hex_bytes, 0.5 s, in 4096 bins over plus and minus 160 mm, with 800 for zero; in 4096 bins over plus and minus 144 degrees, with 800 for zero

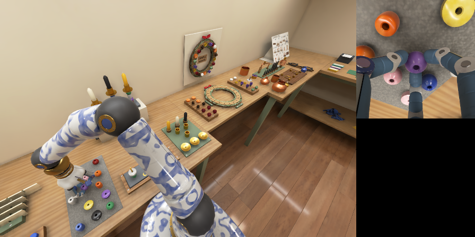R -420 646 235, -1 100 0, -75 -1 -66, 23, tips 0 -19 146, 17 10 146, -16 9 146. Base. Camera 682, 0 69 72, 100 0 0

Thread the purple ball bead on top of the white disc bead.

9545375DE7FF7FC89EF3380081A7EB7EC7F77DB80B7FB7E7800800800
